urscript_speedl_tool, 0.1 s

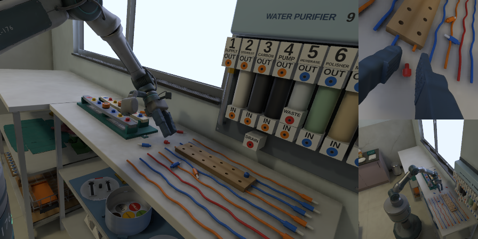R 0 309 717, 53 64 -55, -58 -20 -79, 26. Base. Camera 1197, 5 33 94, 99 -15 0

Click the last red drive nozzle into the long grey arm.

speedl(in_tool([-0.015, 0.010, 0.012, 0.15, 0.03, -0.10]), a=5)
rq_move(199)
set_base([0.000, 0.000, 0.00])
